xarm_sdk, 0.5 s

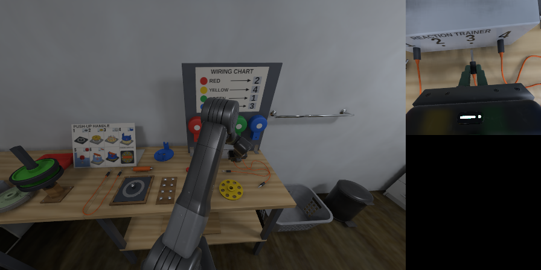R 506 -468 850, 48 -14 -87, -28 -96 0, 14. Base. Camera -84 -33 1484, 80 -29 -53, -34 -94 0
arm.set_servo_cartesian([506.0, -468.2, 850.3, -180.0, -29.7, -16.4])
arm.set_gripper_position(105)
base.move(0.0, 0.0, 0.0)

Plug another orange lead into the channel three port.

arm.set_servo_cartesian([523.7, -473.6, 851.0, -180.0, -29.7, -16.3])
arm.set_gripper_position(1)
base.move(0.1, 0.0, 0.0)
